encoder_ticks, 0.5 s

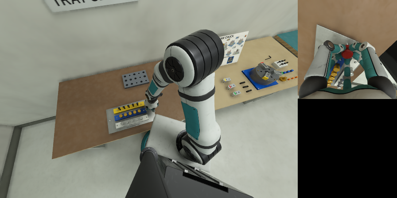R joints -51 30 136 0 14 -133, 278 273 70, 0 0 -100, -100 -6 0, 25, tips 0 -20 145, 19 -6 145, 12 16 145, -13 17 145, -20 -7 145. Torso joints 803. Base. Head 18 66. Camera -2 207 875, 39 12 -91, 30 -95 0
1465,2393,3592,2051,2207,540,25,0,-20,145,19,-6,145,12,16,145,-13,17,145,-20,-7,145,803,0,0,2048,2248,2796

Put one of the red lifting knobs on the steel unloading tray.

1466,2416,3584,2052,2192,538,11,0,1,132,-12,4,123,-6,-9,124,6,-9,123,10,3,124,803,0,0,2048,2248,2796
